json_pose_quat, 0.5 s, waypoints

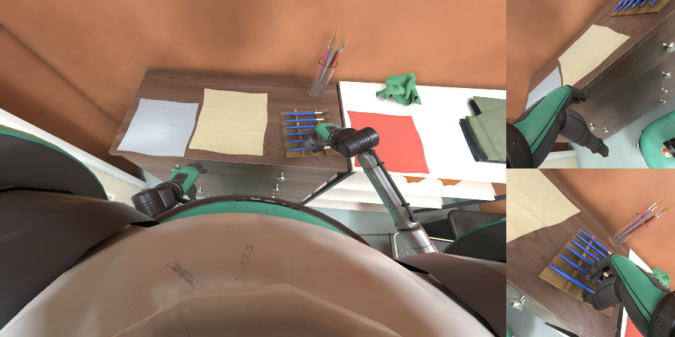R 406 -158 191, 1 0 -100, 98 20 1, 19, tips 15 30 124, 24 64 125, 6 64 125, -10 40 67, -22 39 60. L 204 218 167, 0 0 -100, -100 0 0, 96, tips 15 12 123, 21 -106 124, 4 -106 125, -13 -107 122, -28 -104 102. Base. Head 9 66. Camera 72 9 720, 38 6 -92, 15 -99 0
{"right": {"position": [0.406, -0.158, 0.191], "rotation": [0.002, 0.631, 0.776, 0.003], "gripper": 0.019, "thumb": [0.015, 0.030, 0.124], "index": [0.024, 0.064, 0.125], "middle": [0.006, 0.064, 0.125], "ring": [-0.010, 0.040, 0.067], "little": [-0.022, 0.039, 0.060]}, "left": {"position": [0.204, 0.218, 0.167], "rotation": [0.000, -0.707, 0.707, 0.000], "gripper": 0.096, "thumb": [0.015, 0.012, 0.123], "index": [0.021, -0.106, 0.124], "middle": [0.004, -0.106, 0.125], "ring": [-0.013, -0.107, 0.122], "little": [-0.028, -0.104, 0.102]}, "base": [0.000, 0.000, 0.000], "head": [0.150, 1.148]}

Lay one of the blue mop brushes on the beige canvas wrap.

{"right": {"position": [0.407, -0.158, 0.179], "gripper": 0.020, "index": [0.024, 0.065, 0.126], "ring": [-0.010, 0.040, 0.066], "little": [-0.021, 0.039, 0.059]}, "left": {"position": [0.204, 0.218, 0.168]}, "head": [0.147, 1.147]}
